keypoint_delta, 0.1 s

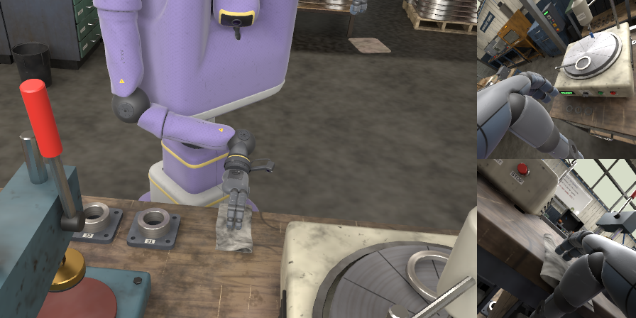R 38 732 811, -6 84 -53, -12 -54 -84, 83, tips 16 -11 104, 26 94 106, 7 94 106. L 195 241 883, 0 100 1, -65 -1 76, 83, tips 17 11 104, 26 -92 107, 7 -92 107. Camera 718, 3 57 82, 100 -6 0

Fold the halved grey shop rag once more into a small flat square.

R500496505499500496501498497t500503501i500495500m500493501 L500500500
